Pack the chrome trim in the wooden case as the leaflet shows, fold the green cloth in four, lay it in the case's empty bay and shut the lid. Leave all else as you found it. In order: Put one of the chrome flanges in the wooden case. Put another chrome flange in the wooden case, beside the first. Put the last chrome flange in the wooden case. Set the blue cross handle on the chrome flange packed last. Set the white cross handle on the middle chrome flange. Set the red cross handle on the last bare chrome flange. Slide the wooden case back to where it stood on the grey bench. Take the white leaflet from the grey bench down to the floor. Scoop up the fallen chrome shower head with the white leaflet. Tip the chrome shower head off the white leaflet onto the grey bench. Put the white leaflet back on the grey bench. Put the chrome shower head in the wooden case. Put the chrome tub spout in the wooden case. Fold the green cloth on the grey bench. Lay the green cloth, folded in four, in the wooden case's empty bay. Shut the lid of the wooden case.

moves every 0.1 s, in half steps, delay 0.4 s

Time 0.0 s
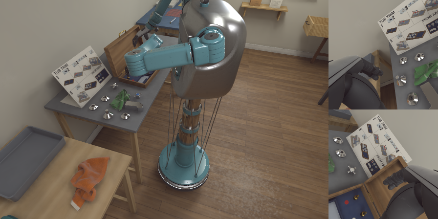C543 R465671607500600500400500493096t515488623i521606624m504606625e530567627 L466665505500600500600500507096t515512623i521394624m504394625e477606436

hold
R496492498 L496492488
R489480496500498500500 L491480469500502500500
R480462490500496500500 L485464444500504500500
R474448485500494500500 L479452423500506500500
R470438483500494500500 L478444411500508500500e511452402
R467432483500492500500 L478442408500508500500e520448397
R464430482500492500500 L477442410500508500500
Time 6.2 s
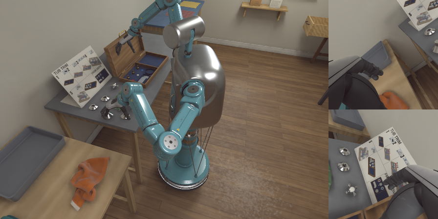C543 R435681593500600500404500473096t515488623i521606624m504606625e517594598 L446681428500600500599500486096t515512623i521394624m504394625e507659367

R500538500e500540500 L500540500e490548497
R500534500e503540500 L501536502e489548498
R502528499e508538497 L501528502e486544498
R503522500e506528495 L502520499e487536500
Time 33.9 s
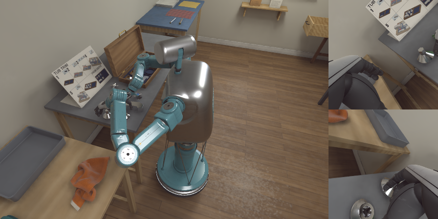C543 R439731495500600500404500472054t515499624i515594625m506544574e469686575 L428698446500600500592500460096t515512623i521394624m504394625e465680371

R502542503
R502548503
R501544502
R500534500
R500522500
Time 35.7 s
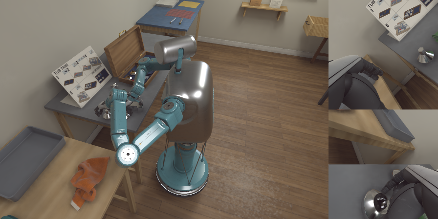C543 R439745495500600500404500472038t515510624i515583625m506544574e472695576 L428698446500600500592500460096t515512623i521394624m504394625e465680371

R500474500t500514499i501486499m500500497e493478500
R500446510m500500497e496466511
R501422527500496500500m500500497e502454529
R501424554e517450555
R502444582502496499500m500500497e536462578
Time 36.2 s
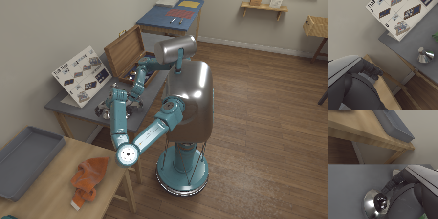C543 R439744495500600500404500472037t515511624i515582625m506544571e471693576 L428698446500600500592500460096t515512623i521394624m504394625e465680371

R505466599e555476589
R505482606500502500500m500500497e566484591
R505490609500506500500
R505494609499508498500m500501498
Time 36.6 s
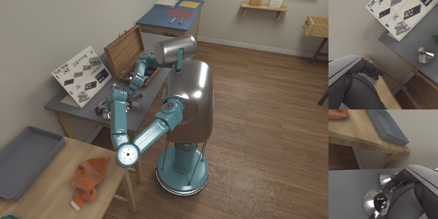C543 R439729503500600500405500470037t515511624i515582626m506544568e475684586 L428698446500600500592500460096t515512623i521394624m504394625e465680371

R506498611500508500500
R506500611502508499500
R506502611502508499500
R505500609e592482546
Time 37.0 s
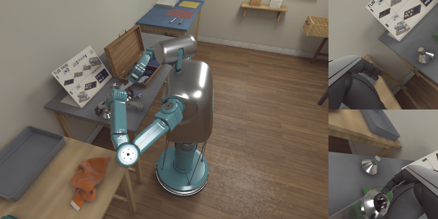C543 R440726526500600500404500472037t515511624i515582626m506544564e490681605 L428698446500600500592500460096t515512623i521394624m504394625e465680371

R506500611500504500500e589478535
R508500610500504500500
R508504610
R508504610502500499500
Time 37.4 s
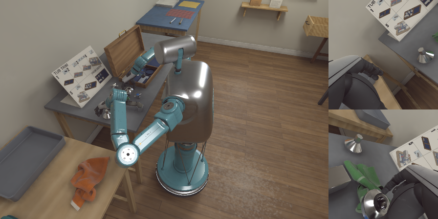C543 R442726549500600500403500477037t515511624i515582626m506545563e510679617 L428698446500600500592500460096t515512623i521394624m504394625e465680371

R510504610502498499500
R510502610500496500500
R510502610500496500500
R508504610502496499500
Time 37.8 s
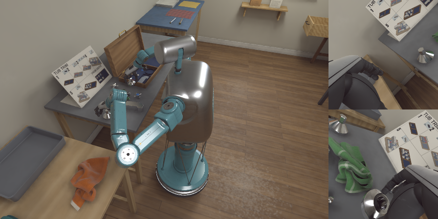C543 R443726572500600500402500479037t515511624i515582626m506545563e527676621 L428698446500600500592500460096t515512623i521394624m504394625e465680371

R508502610503496500500
R505500609501496502500
R505498609
R503498610
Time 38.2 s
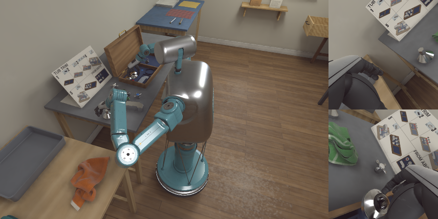C543 R445727595501600499403500476037t515511624i515582626m506545563e538675622 L428698446500600500592500460096t515512623i521394624m504394625e465680371

R502498609
R501500607
R501508594
R502518572
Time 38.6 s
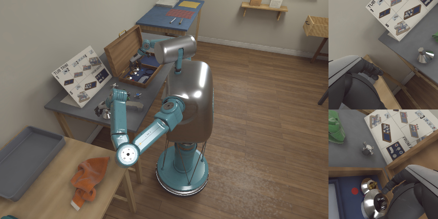C543 R446727619500600499403500474037t515511624i515582626m506545563e540674622 L428698446500600500592500460096t515512623i521394624m504394625e465680371

R500518543
R499510518
R501502504502500499500
hold
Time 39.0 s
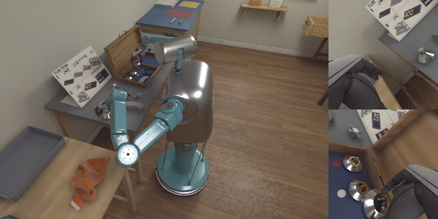C543 R447727639500600499403500474037t515511624i515582626m506545563e534676622 L428698446500600500592500460096t515512623i521394624m504394625e465680371

hold
R499510498e500494500
R500522497
R500528497
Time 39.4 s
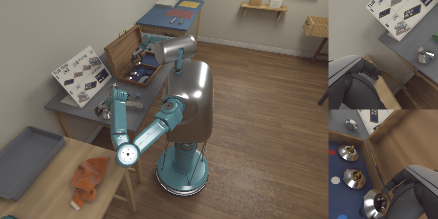C543 R447729643500600500403500474037t515511624i515582626m506545563e533677622 L428698446500600500592500460096t515512623i521394624m504394625e465680371

R502532499
R500532500
R500532500
R500528500
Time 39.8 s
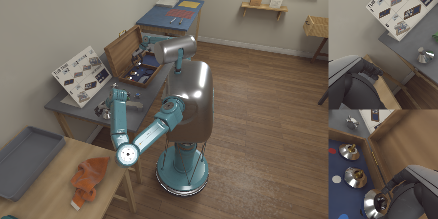C543 R447732643500600500403501474037t515511624i515582626m506545563e533676622 L428698446500600500592500460096t515512623i521394624m504394625e465680371

R500524500
R500520500
R500514500
hold
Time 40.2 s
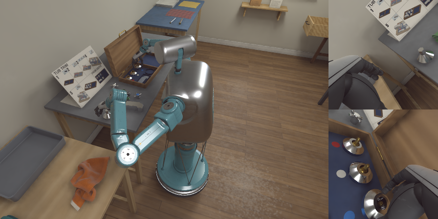C543 R447739643500600500403500474037t515511624i515582626m506545563e532678622 L428698446500600500592500460096t515512623i521394624m504394625e465680371

Rt501510499i501489499
Rt500503500i500496500
Rt500499500i500501500
Rt500499500i500501500
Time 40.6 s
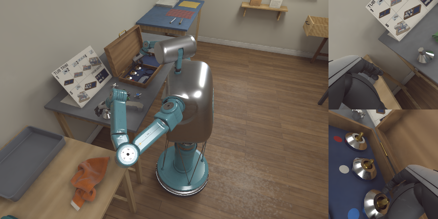C543 R447743643500600500403500474037t515511624i515582626m506545563e531679622 L428698446500600500592500460096t515512623i521394624m504394625e465680371

Rt500498500i500502500
Rt500498500i500502500
R500500500t500497500i500503500
Rm500499502
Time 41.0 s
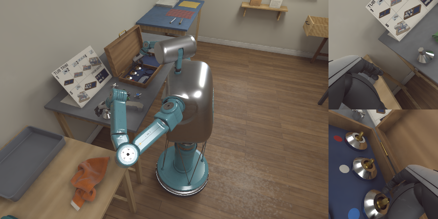C543 R447743643500600500403500474040t515509624i515584626m506545563e531679622 L428698446500600500592500460096t515512623i521394624m504394625e465680371

R500498500m500499506
R500482500
R500462497500498500500m500500506
R503444480500492500500m500500505
R505438456500486500500t500502500i500498500m500500505
R506454428500478500500t500504500i500496500m500500503
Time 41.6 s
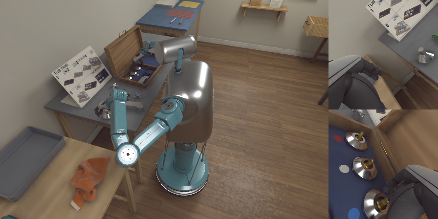C543 R447742643501600500403501474044t515506625i515587626m506544567e532679622 L428698446500600500592500460096t515512623i521394624m504394625e465680371

R507474407500470500500
R510488397497466500500t501500500i501500500
R510492394497466500500t501503500i501496500m500500499
R510492394500466500500t500501500i500499500m500499500
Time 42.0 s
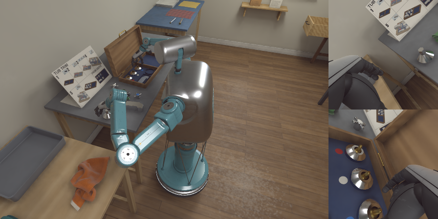C543 R447731637500600501406500467043t515507624i515586626m506544574e536676622 L428698446500600500592500460096t515512623i521394624m504394625e465680371

R510492394500466500500t500503500i500497500m500500499
R510492394497466500500t500508499i500492499m500500498
R510492394497466500500t500501500i500501500m500501500
R510492394500466500500i500503500m500500501e480500500
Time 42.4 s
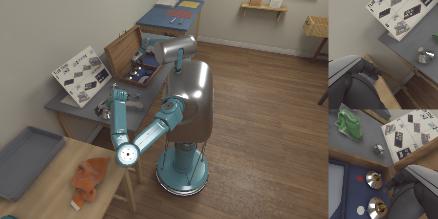C543 R449728615500600500416500446038t515510624i516582626m506544574e538675622 L428698446500600500592500460096t515512623i521394624m504394625e465680371

R510492394500468500500e472498499
R509490396497468500500e463500498
R510492397497466500500
R510494397499466498500
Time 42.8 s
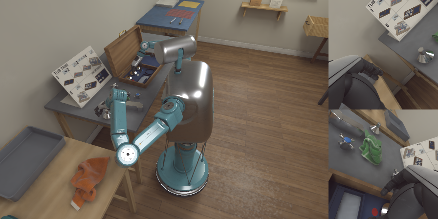C543 R452726593500600500432500427032t515514624i515579625m506544573e535675622 L428698446500600500592500460096t515512623i521394624m504394625e465680371

R510492394500466500500
R510494394500466500500
R508498401498468501500
R506510422497476500500
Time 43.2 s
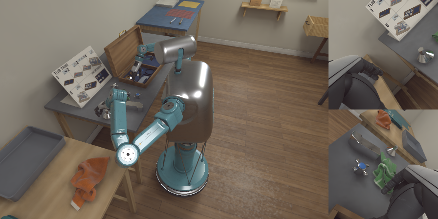C543 R454725571500600500452500412036t515512624i515582625m506543574e526676621 L428698446500600500592500460096t515512623i521394624m504394625e465680371

R506518448499484498500
R503514475500492500500
R501506492
hold
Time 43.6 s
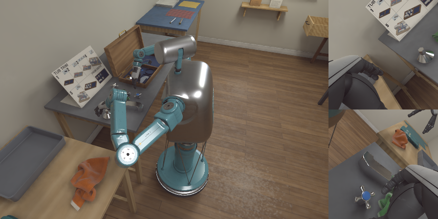C543 R456724550500600500474500404036t515512624i515582625m506543574e513678618 L428698446500600500592500460096t515512623i521394624m504394625e465680371

hold
hold
R498514501500494500500
R500530503500490500500e495504496
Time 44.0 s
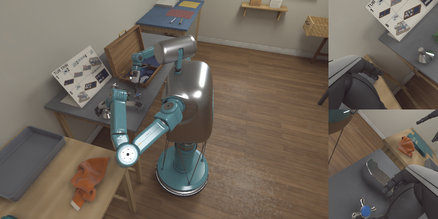C543 R456726545500600500479500402036t515512624i515582625m506543574e511679617 L428698446500600500592500460096t515512623i521394624m504394625e465680371

R500544503500488500500
R500548503500490500500
R500546500500494500500
R500536500
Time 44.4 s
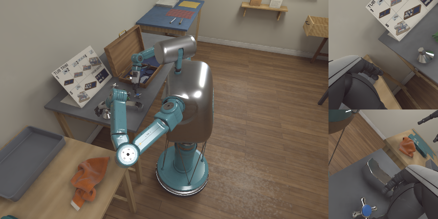C543 R456729545500600500482500402036t515512624i515582625m506543574e510680617 L428698446500600500592500460096t515512623i521394624m504394625e465680371

R500526500
R500518500
hold
hold
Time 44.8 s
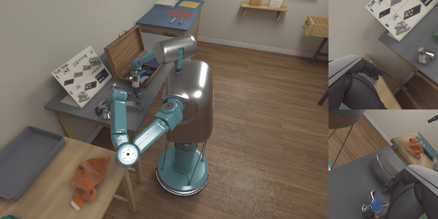C543 R456738545500600500487500401036t515512624i515582625m506543574e510684616 L428698446500600500592500460096t515512623i521394624m504394625e465680371

hold
Rt500506500i500494500
Rt500511500i500489500
Rt500512500i500488500
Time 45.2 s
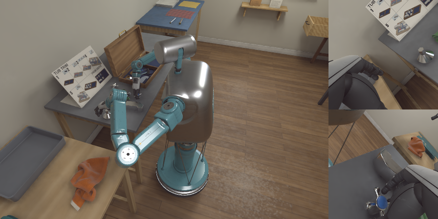C543 R456741545500600500487500401036t515512624i515582625m506543574e510684616 L428698446500600500592500460096t515512623i521394624m504394625e465680371

Rt500511500i500488500
Rt500510500i500488500
Rt500510500i500492500
Rt500500499i500498499
Rt501505498i501494498m500500498
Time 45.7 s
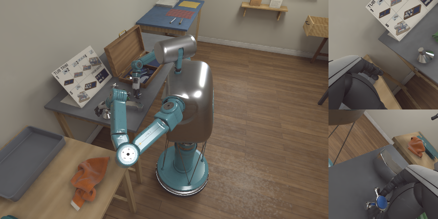C543 R456741545500600500487500401018t515524625i515570626m506543574e510684616 L428698446500600500592500460096t515512623i521394624m504394625e465680371

Rt501511496i502488496m500500497
Rt501514496i502486496m500500497
R500490500t501516496i502485496m500500497
R500474500t501515496i502485495m500500497
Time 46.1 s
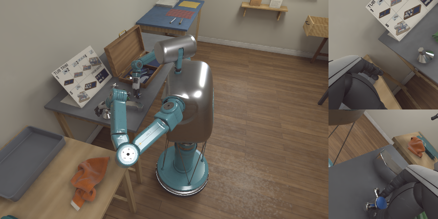C543 R456741545500600500487500401012t515527624i515565625m506544574e510684616 L428698446500600500592500460096t515512623i521394624m504394625e465680371

R498456514500504500500m500500497
R496442538500510500500m500500497
R494448565500518500500
R492466586500524500500m500500497
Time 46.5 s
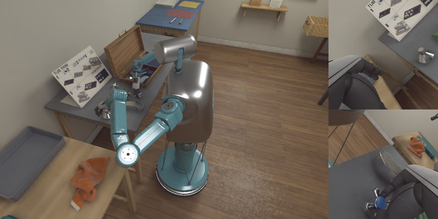C543 R456738545500600500487500401010t515528624i516564625m506544570e510684616 L428698446500600500592500460096t515512623i521394624m504394625e465680371

R492482599500528500500
R491488604499528498500m500500497
R491488604500528500500
R490486603500526500500
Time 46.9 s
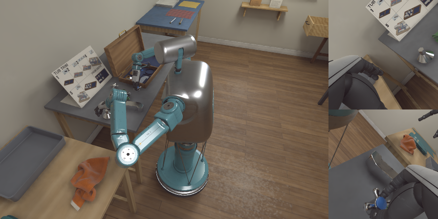C543 R455729557500600500475500403011t515528624i515564625m506544566e518679619 L428698446500600500592500460096t515512623i521394624m504394625e465680371

R487484602500526500500m500501499
R487486602502526499500
R487492602502528499500
R488498604501528502500
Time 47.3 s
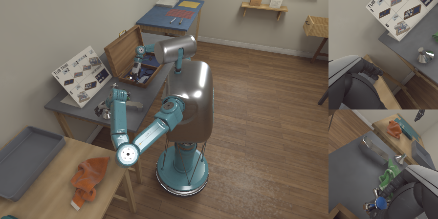C543 R453726579500600499456499410011t515528624i515564625m507544564e529677622 L428698446500600500592500460096t515512623i521394624m504394625e465680371

R490502603501530502500
R490502603500530500500e501492502
R490500603502528499500
R488496604503528500500
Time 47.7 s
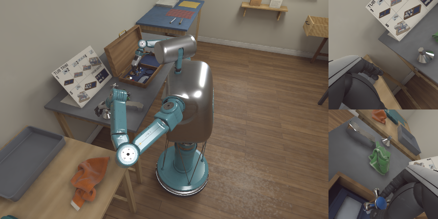C543 R450724601500600499440499420011t515528624i515564625m507545563e533676622 L428698446500600500592500460096t515512623i521394624m504394625e465680371

R493496603502528499500
R494496602500528500500
R492502586501524502500
R493514563503518500500
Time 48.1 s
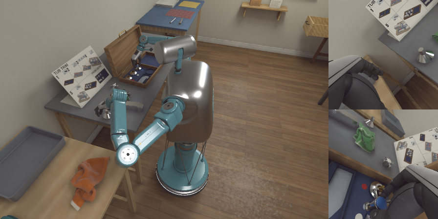C543 R448724623500600499424500435011t515528624i515564625m507545563e532675622 L428698446500600500592500460096t515512623i521394624m504394625e465680371

R496516538503510500500
hold
hold
hold
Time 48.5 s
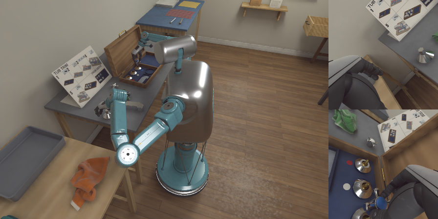C543 R447725641500600499414499449011t515528624i515564625m507545563e527676621 L428698446500600500592500460096t515512623i521394624m504394625e465680371

R500500500
hold
R499502498
R497504500
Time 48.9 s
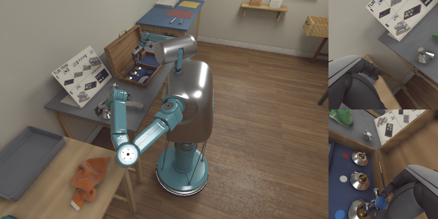C543 R447726643500600500413500450011t515528624i515564625m507545563e527676621 L428698446500600500592500460096t515512623i521394624m504394625e465680371

R496508498
R496510498
R497510500
R500508500
R500508500
R500510500
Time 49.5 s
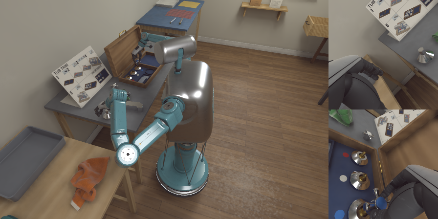C543 R446727643499600500413500450011t515528624i515564625m507545563e526677621 L428698446500600500592500460096t515512623i521394624m504394625e465680371

R500510500
R500510500
R500510500
R500510500
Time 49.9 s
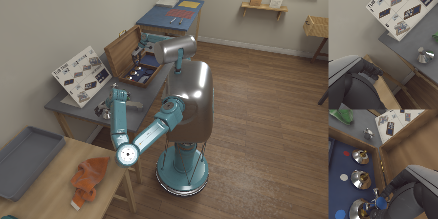C543 R446729643500600500413500450011t515528624i515564625m507545563e526678621 L428698446500600500592500460096t515512623i521394624m504394625e465680371

R500510500
R500510500
R499508498
R499506498
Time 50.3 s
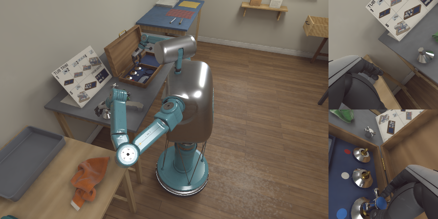C543 R446732643500600500413500450011t515528624i515564625m507545563e526678621 L428698446500600500592500460096t515512623i521394624m504394625e465680371

hold
hold
R500502500t501512497i502489497
Rt500504499i500496499
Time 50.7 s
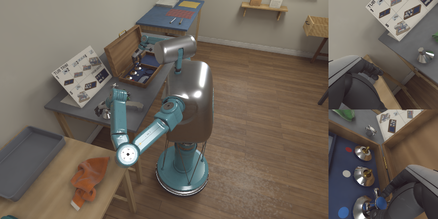C543 R446734643500600500413500450011t515528624i515564625m507545563e525679621 L428698446500600500592500460096t515512623i521394624m504394625e465680371

Rt500499500i500501500
Rt500499500i500501500
Rt500498500i500502500
Rt500498500i500502500
Rt500494500i500506500m500500502
Rt500492500i500508500m500499506
Rt500494500i500507500m500500506
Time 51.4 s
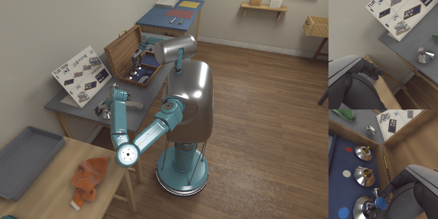C543 R446734643500600500413500450015t515526624i515566625m507545563e525679621 L428698446500600500592500460096t515512623i521394624m504394625e465680371

Rm500500506
Rm500500505
Rm500499504
R500496500m500499503
R500480500
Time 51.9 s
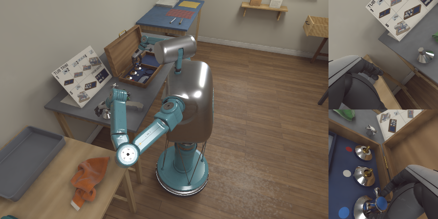C543 R446734643500600500413500450025t515519624i515574625m507544569e525679621 L428698446500600500592500460096t515512623i521394624m504394625e465680371

R498460497
R490446480
R476442458499496498500t500497500i500503500
R462460433499494498500t500493500i500507500e490486497
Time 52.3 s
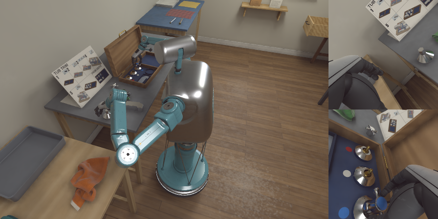C543 R446733643500600500413500450026t515518624i515575625m507543574e525679621 L428698446500600500592500460096t515512623i521394624m504394625e465680371

R452484413500492500500e483490498
R448498404500492500500
R446502403500492500500
R448502404500492500500i500501500
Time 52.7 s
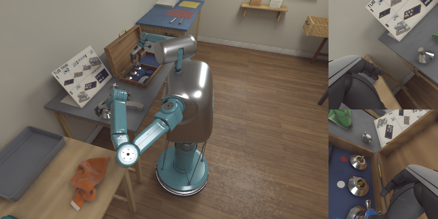C543 R442722637500600500414500449028t515517624i515576625m507543574e525676621 L428698446500600500592500460096t515512623i521394624m504394625e465680371

R448504404498492501500
R448502404498492501500
R448502404500492500500e446498481
R446500405500492500500e442496476
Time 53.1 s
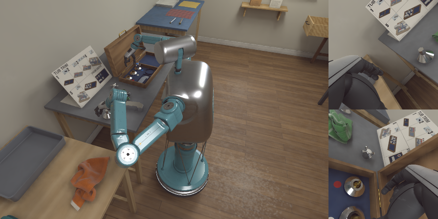C543 R432722617500600500417501444036t515511624i515582625m507543574e518676620 L428698446500600500592500460096t515512623i521394624m504394625e465680371

R448502404500490500500e438498471
R448504404498492501500e439500469
R450508410500492500500
R461516432500494500500
